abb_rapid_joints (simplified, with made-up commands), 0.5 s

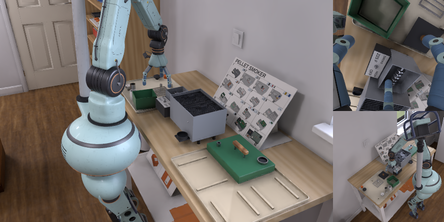R joints -33 10 129 -2 37 40, 301 202 163, 0 3 -100, 100 -10 0, 130, tips 0 -73 147, 64 37 147, -63 36 147. Torso joints 321. Base. Camera -236 -1088 786, 36 79 -50, 91 -41 -1
MoveAbsJ [-33.2,9.9,129.2,-1.7,36.7,40.1], v10, fine, tool0;
g_MoveTo 130.5;
Set_thumb [0.0,-73.4,146.7];
Set_index [63.6,36.8,146.5];
Set_middle [-63.1,36.4,147.0];
Set_torso [320.8];
Set_base [0.0,0.0,0.0];

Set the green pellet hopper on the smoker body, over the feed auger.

MoveAbsJ [-42.9,13.5,130.6,-4.2,32.8,53.7], v150, fine, tool0;
g_MoveTo 131.0;
Set_thumb [0.0,-73.5,146.6];
Set_index [63.4,36.5,147.1];
Set_middle [-63.5,36.6,146.9];
Set_base [-0.1,0.1,0.0];
